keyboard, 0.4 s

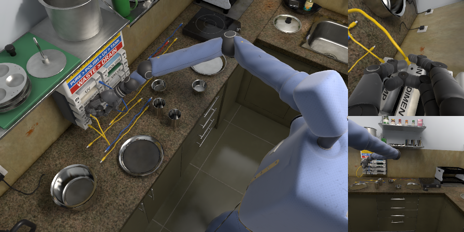R -408 1233 836, -80 51 -31, -52 -85 -5, 0, tips 0 -9 168, 15 13 177, -15 -26 119. Base. Camera 1502, 0 83 55, 100 0 0

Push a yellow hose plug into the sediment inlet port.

> a4 f1 w3 i1 j1
